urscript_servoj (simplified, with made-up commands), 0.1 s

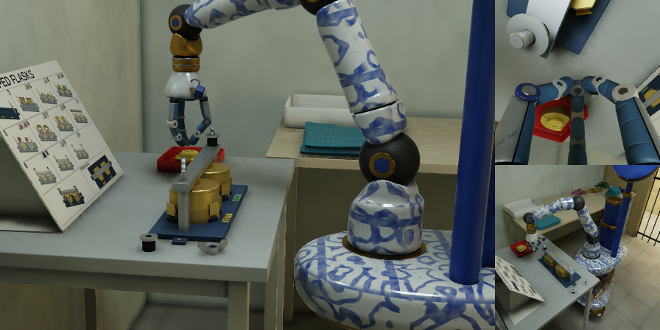R joints 20 19 -7 90 2 71 -25, 478 -202 107, 0 -1 -100, 100 -5 0, 14, tips 0 -14 146, 12 7 147, -14 8 147. Torso joints 361. Base. Camera 222 1305 420, 8 -97 -24, -100 -8 2
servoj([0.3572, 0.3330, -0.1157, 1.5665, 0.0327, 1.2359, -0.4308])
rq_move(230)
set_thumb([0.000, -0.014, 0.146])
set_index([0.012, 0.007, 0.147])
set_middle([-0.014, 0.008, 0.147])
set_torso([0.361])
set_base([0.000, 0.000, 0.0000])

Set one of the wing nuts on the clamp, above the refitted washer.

servoj([0.3446, 0.2332, -0.1144, 1.5781, 0.0224, 1.3320, -0.4192])
rq_move(255)
set_thumb([0.000, -0.007, 0.143])
set_index([0.004, 0.002, 0.142])
set_middle([-0.004, 0.003, 0.142])
